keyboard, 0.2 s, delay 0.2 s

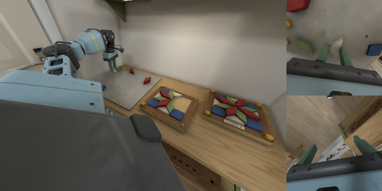R 293 141 -111, 0 100 0, -37 0 93, 110. L -222 303 697, 0 100 2, -33 2 -94, 32. Base. Head 68 39. Camera 1202, 0 63 78, 100 0 0

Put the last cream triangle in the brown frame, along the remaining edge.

L> d37 s31 q6 x9
